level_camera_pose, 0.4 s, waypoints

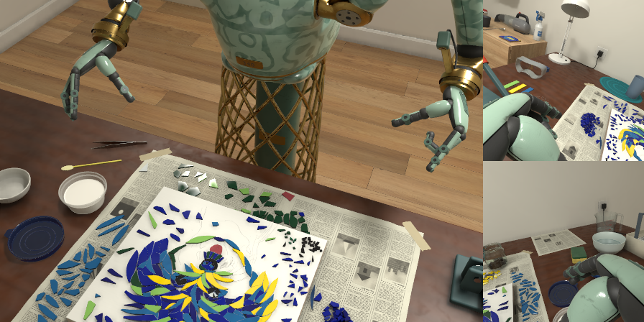R -239 522 687, 33 67 -67, -91 3 -42, 81, tips 13 -10 103, 18 89 104, 3 90 105. L 282 532 599, -82 51 -25, -38 -16 91, 61, tips 13 10 103, 13 -89 104, 5 -38 70. Camera 725, 0 69 72, 100 0 0
R440630422533567433409503458081t500500500i500500500m500500500 L570633400418551475462484591061t500500500i500500500m500500500

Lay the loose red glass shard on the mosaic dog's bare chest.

R440630422533566433409503458081 L569634400418553477464485592054t500492501i499508501m500500493
